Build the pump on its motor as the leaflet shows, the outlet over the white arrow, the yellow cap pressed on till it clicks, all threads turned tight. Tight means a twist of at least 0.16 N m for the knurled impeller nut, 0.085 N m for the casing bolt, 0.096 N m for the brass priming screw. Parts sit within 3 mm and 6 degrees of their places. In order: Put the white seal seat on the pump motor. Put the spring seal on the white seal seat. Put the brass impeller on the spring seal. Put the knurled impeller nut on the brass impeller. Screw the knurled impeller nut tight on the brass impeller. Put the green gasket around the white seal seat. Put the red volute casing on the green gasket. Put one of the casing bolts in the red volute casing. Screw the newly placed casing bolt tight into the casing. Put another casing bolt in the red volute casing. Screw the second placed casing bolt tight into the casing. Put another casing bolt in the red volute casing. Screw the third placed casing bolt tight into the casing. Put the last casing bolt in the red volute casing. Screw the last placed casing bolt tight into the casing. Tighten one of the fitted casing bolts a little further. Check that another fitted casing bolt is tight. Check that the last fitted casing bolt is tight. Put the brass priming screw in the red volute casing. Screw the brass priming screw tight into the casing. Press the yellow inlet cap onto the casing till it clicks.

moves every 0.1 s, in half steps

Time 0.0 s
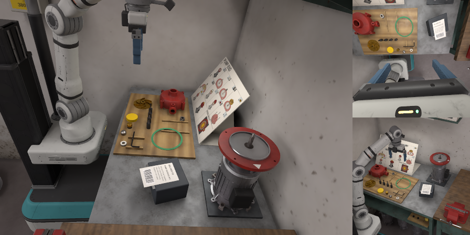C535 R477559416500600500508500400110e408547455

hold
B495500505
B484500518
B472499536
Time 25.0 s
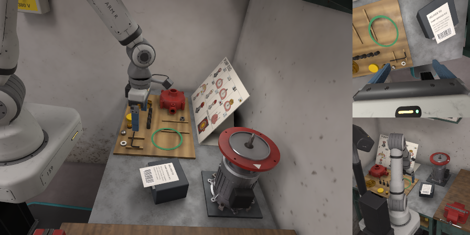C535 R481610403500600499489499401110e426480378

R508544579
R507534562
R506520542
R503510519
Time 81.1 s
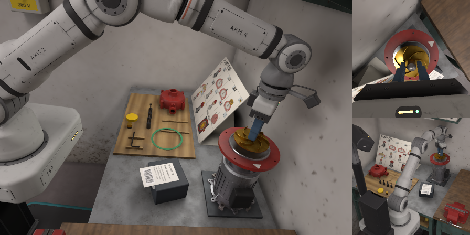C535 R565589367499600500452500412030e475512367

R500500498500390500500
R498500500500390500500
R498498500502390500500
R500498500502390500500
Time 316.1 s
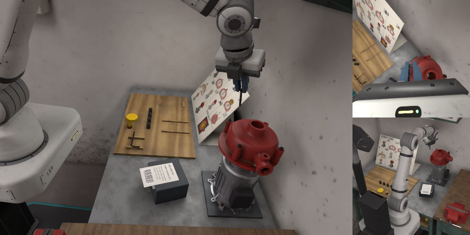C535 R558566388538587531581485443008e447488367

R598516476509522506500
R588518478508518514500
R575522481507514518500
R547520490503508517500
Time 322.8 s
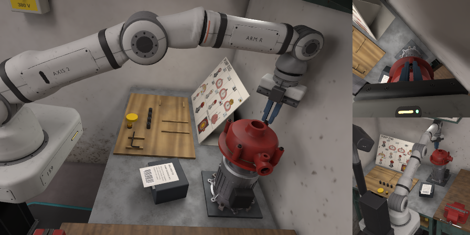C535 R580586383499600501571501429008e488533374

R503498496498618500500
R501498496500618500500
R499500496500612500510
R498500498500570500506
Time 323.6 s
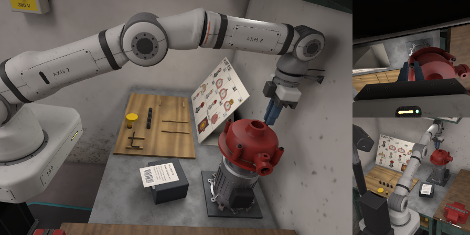C535 R580586382500600500498500400014e488533374

R499500504500406500500
R497500506500386500500
R497498506500382500500
R495498505500380500500
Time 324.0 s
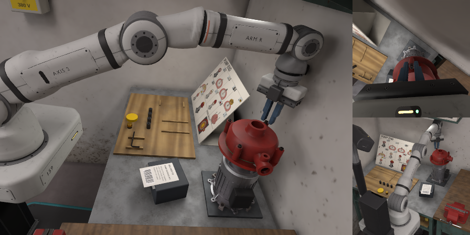C535 R580586383500600500574500433014e488533374

R495498503500380500500
R494498501500382500500
R494500501500390500486
R496500501500430500500
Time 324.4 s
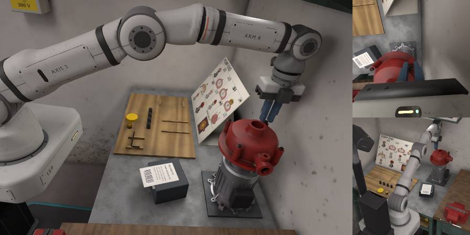C535 R579586383500600501600500509014e487530375

hold
hold
hold
hold
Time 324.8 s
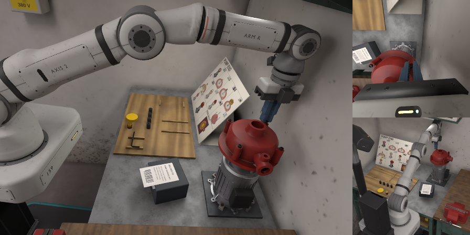C535 R578586383499600500599501513009e487530375

R502498500500508500500
R504498499500550500500
R506498499500594500500
R507500497500614500500
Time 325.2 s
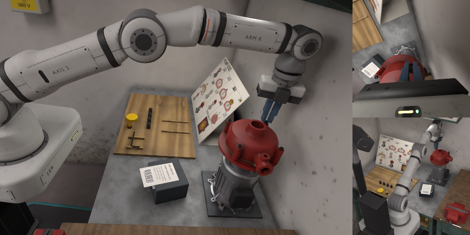C535 R579586383499600501594501467009e487532375

R505500497498618500500
R503500494498620500500
R501500494500620500500
R499500494500618500500
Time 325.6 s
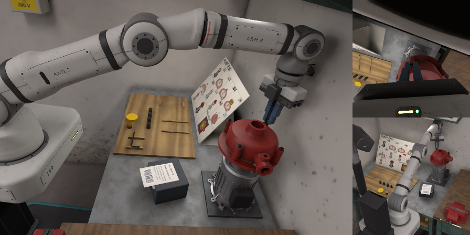C535 R580586382500600500533500406008e488533374

R499500496500610500510
R498500498500570500505
hold
hold
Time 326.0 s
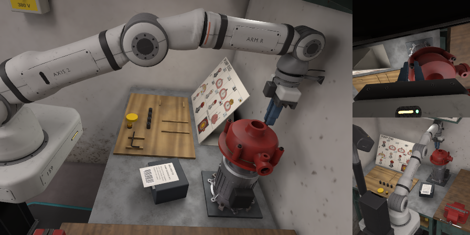C535 R580586382500600500491500400013e488533374

R498500500
hold
hold
hold
R500498502500452500500
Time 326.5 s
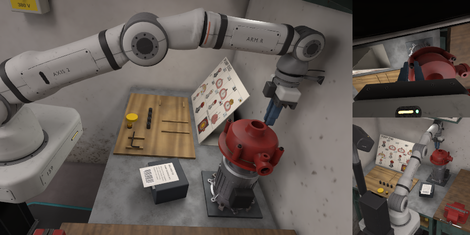C535 R580586382500600500492500400013e488533374

R499498504500402500500
R499498506500382500500
R497498506500382500500
R495498505500382500500
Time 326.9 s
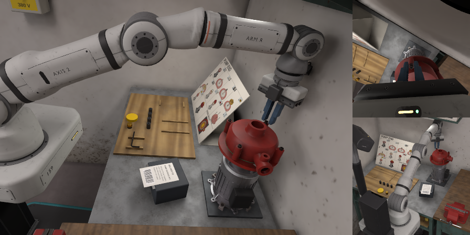C535 R580586383500600500566500425013e488533374

R493500503500380500500
R494500501500380500500
R494500501500390500486
R498498502500432500500
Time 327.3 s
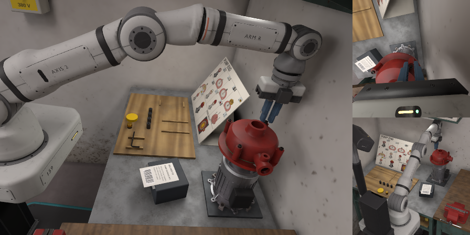C535 R579586383500600501600500502010e487530374

R500498500500476500500
hold
R502498500500508500500
R504500501500550500500
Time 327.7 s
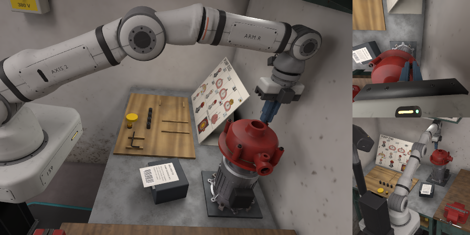C535 R578586383499600500599501511008e487531374

R506500499500596500500
R506500499500616500500
R507500497498620500500
R505500495498620500500
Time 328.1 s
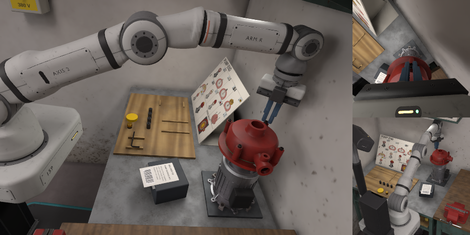C535 R580586383499600500578501437008e488533374

R503500494500618500500
R503500494500618498500
R501500494500610500510
R501500496500570500506
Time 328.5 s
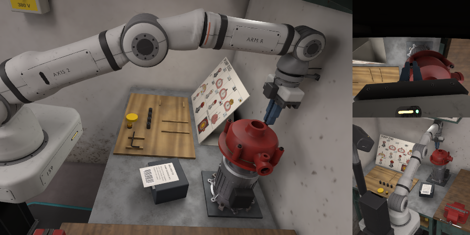C535 R580586382499600501502501400008e489534374

hold
hold
R500500502500492500500
R499498504500450500500
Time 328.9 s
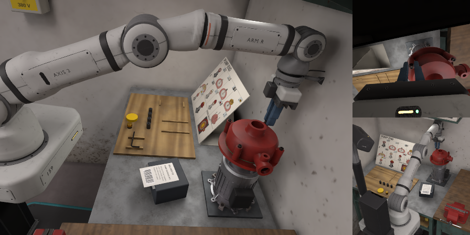C535 R580586382499600500494500400014e489534374

R497498506500406500500
R497500506500386500500
R497500506500382500500
R495500503500380500500
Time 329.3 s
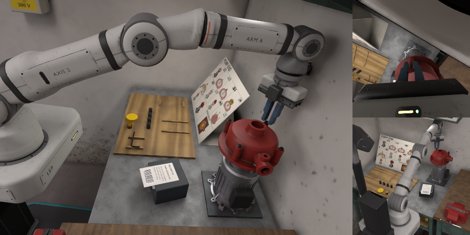C535 R580586383499600500566501425014e488533374

R495498503500380500500
R494496501500382500500
R494498501500390500486
R496500501500430500500
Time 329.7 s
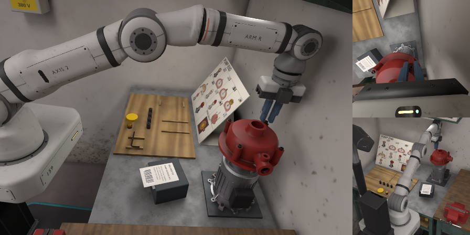C535 R579586383499600500600501502012e487531375

hold
hold
R502500500500508498500
R504500501500550498500
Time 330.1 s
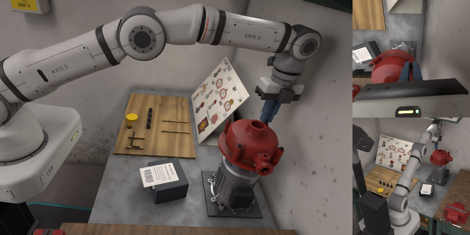C535 R578586383500600500599500511008e487530375

R506500499500596500500
R506500499500616500500
R507500497500618500500
R505500497500620500500
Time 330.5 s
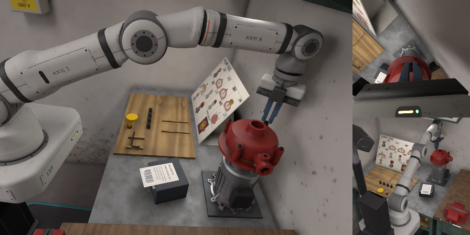C535 R580586383499600500578501438008e488533374

R505500495500620498500
R503500494500618498500
R501500494500610500510
R501500496500570500505
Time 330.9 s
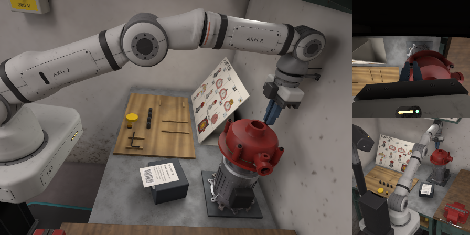C535 R580586382499600500502500400008e488534374

hold
R500500500
hold
hold
hold
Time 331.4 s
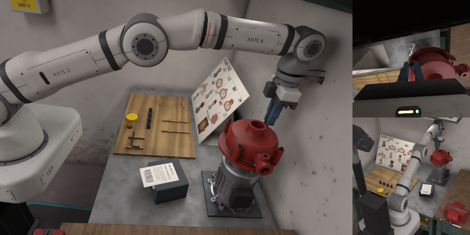C535 R580586381500600500492500400013e488534374

hold
R500500502500452500500
R499500506500402500500
R497500506500382500500
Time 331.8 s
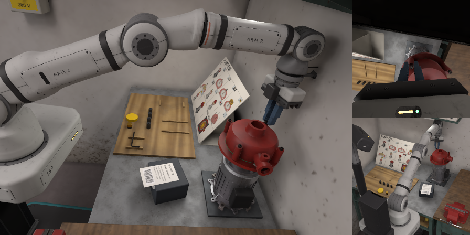C535 R580586382500600500538500407013e488534374

R495498505500382500500
R495498505500382500500
R495498505500382500500
R495498503500382500500
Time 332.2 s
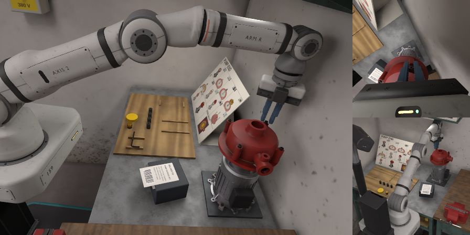C535 R579586383499600500596501471013e488532374

R494498499500390500487
R496500499500430500500
hold
hold
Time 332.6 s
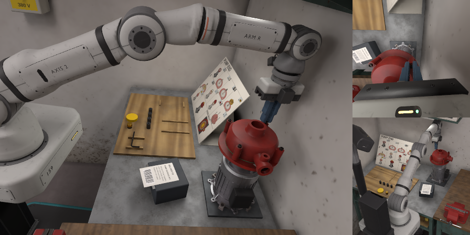C535 R578586383499600500599501513008e487530374

R502500500500508500500
R504500501500550500500
R506500501500594500500
R506500499500616500500
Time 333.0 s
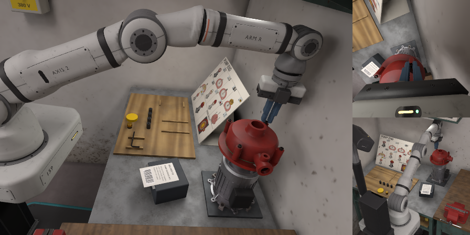C535 R579586383499600500594501467008e487532374

R507500497500620498500
R505500497498620500500
R505500495500618500500
R503500494500618500500
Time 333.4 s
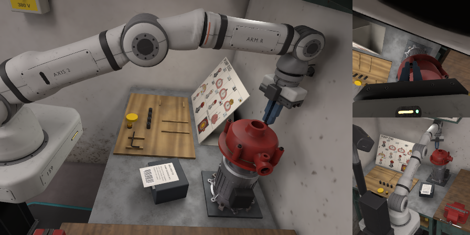C535 R580586382499600500533501406007e488534374

R503500494500610500510
R501500496500570500506
hold
hold
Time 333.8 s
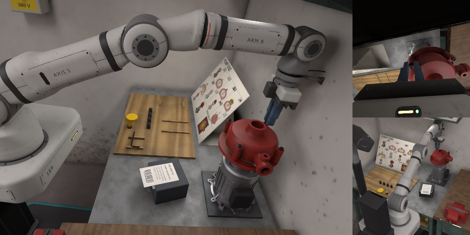C535 R580586381499600501492500400013e489534374

R500500500500492500500
R500500502500452500500
R499500506500408500500
R497498506500388500500
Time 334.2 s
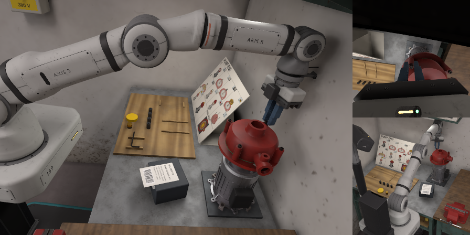C535 R580586382499600500537501407013e489534374

R497498506500384500500
R495500505500384500500
R495500505500384500500
R493498503500384500500
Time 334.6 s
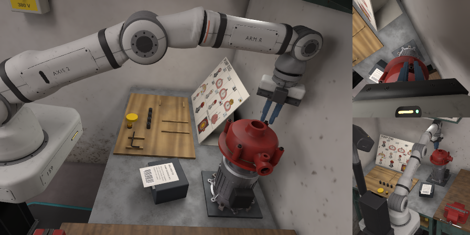C535 R579586383499600500595501469013e488532375

R494498501500392498486
R496500499500432500500
R498498500500476500500
hold
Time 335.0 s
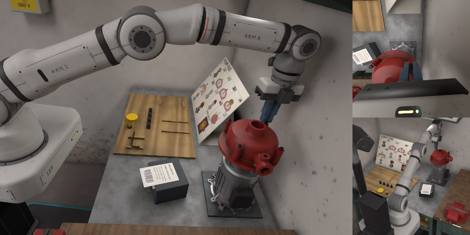C535 R578586383499600500600501510009e487530375

R502498498500508500500
R504500499500548500500
R506500499500592500500
R507500497500612500500
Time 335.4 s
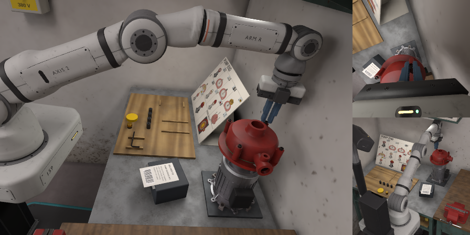C535 R579586383499600500594501465009e488532375

R505500497500616498500
R505500495498616498500
R503500494500614500500
R501500494500614500500
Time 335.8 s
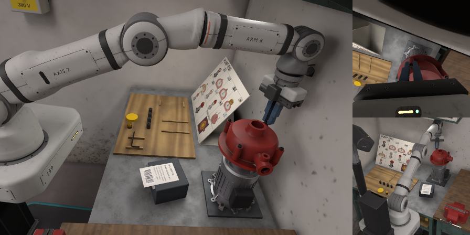C535 R580586382500600500534500406008e488533374

R501500494500608500510
R501500496500568500505
hold
hold
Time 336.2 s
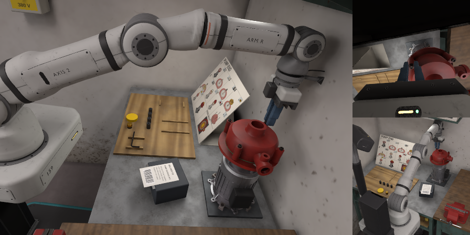C535 R581586381500600500493500400013e488534374

hold
hold
R497498504500452500500
R497498506500406500500
R497498506500388500500
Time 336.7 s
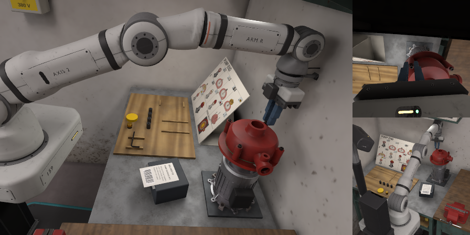C535 R580586382500600500528500404013e488533374

R497498506500386500500
R497498506500386500500
R495498503500388500500
R494500501500388500500
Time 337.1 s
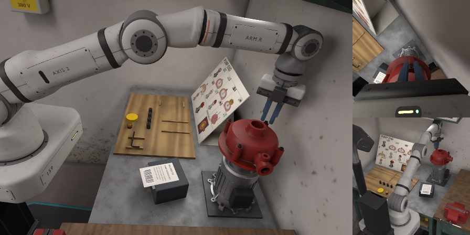C535 R579586383500600500591501458013e488532374

R494500501500394500486
R496500501500434500500
R498500502500476500500
hold
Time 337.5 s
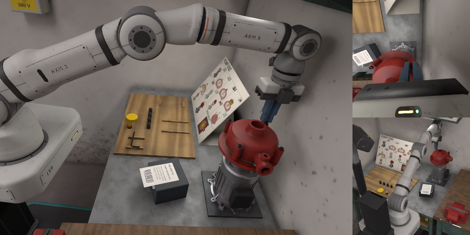C535 R578586383499600500600501508008e487530374

R502500500500508500500
R504500501500548500500
R506500499500590500500
R506500499500608500500
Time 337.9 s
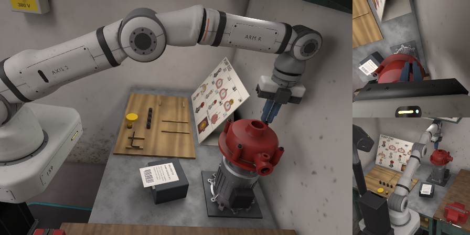C535 R579586383499600500597501474007e487532374

R505500497500612500500
R505500497500614500500
R503500496500614500500
R503500494500612500500
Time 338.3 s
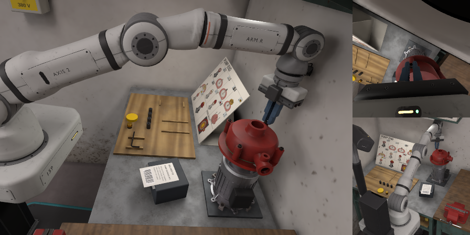C535 R580586382499600501544501410007e488533374

R501500496500604500510
R500500498500566500506
R500500500500524500500
hold
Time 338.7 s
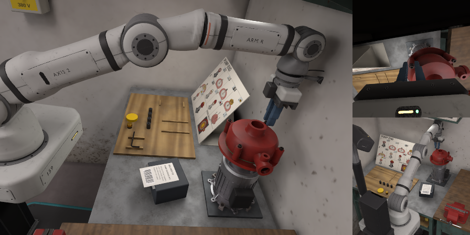C535 R580586382499600501495501400015e489534374

R500500500500492500500
R500500502500452500500
R499500504500412500500
R497498506500394500500
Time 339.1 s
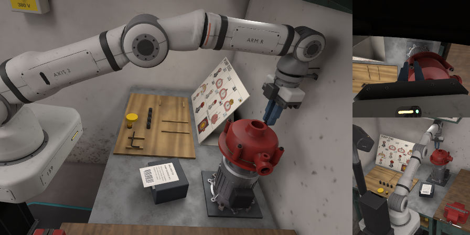C535 R580586382499600501529501404013e489534374

R495498505500390500500
R495498503500388500500
R495500503500388500500
R495500503500388500500
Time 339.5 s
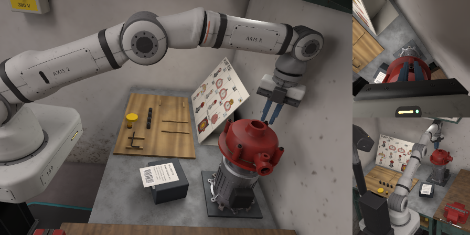C535 R579586383499600500590501457013e488532374

R496498501500396498486
R496498499500436498500
R498498500500478500500
hold
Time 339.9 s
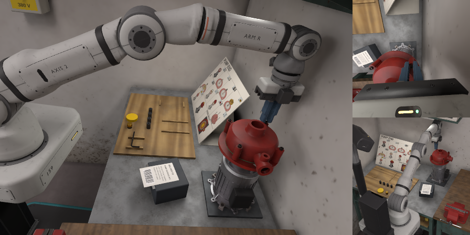C535 R579586383499600500600501506009e487530374

R502500500500500500500
hold
R502500500500508500500
R504500501500546500500
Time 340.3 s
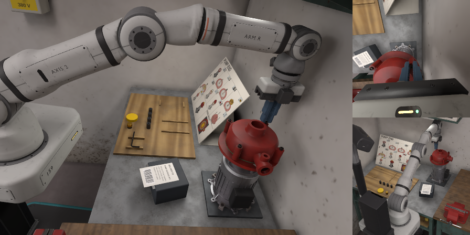C535 R579586383499600500600501500008e487531375

R506500499500588500500
R506500499500608500500
R507500497500612500500
R505500497500612500500
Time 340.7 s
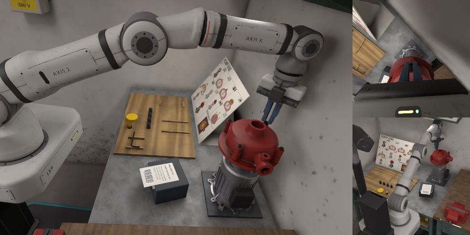C535 R580586383499600500570501429008e488533374

R505500497500612500500
R503500494500610500500
R501500496500602500510
R500500498500564500505
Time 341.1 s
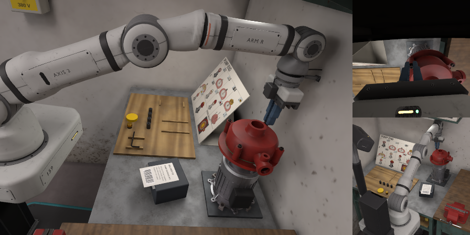C535 R580586382499600501501501400011e489534374

R500500500500524500500
hold
hold
hold
R500500502500454500500
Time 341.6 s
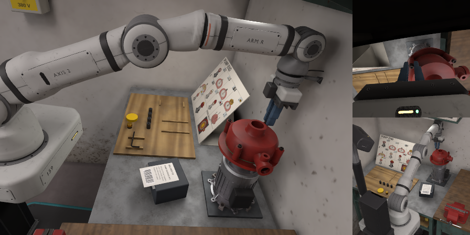C535 R580586382499600501497501400013e489534374

R499498504500408500500
R497498506500392500500
R495500505500392500500
R495500503500390498500
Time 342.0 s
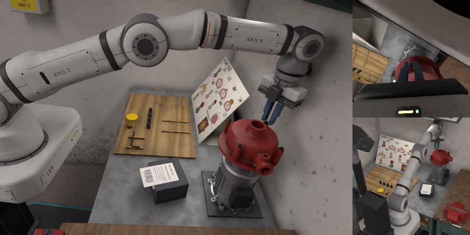C535 R580586383499600500565501424013e488533374

R495498503500390500500
R495496503500392500500
R496500501500400500487
R496500499500436500500
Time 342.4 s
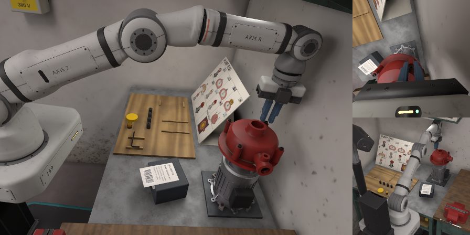C535 R579586383499600500600501494013e487531375

hold
hold
R500500502500500500500
hold
